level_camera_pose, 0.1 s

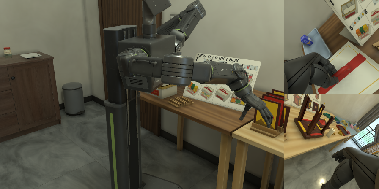R 425 461 926, 0 100 0, 87 0 -49, 81, tips 13 -10 103, 18 89 104, 3 90 105, -11 90 102, -24 88 86. L 106 441 1717, -27 94 -21, -70 -34 -62, 7, tips 13 -29 105, 20 -49 106, 6 -49 106, -9 -36 47, -18 -35 43. Base. Camera 1386, -1 35 94, 100 2 0
R606615482500600500587500451081t500500500i500500500m500500500r500500500l500500500 L526610679473594479430466438007t500500500i500500500m500500500r500500500l500500500 B500500500

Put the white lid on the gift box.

R606615481 L526614679473594479430466437000t501490496i499507498m500504498r500501500l501501501
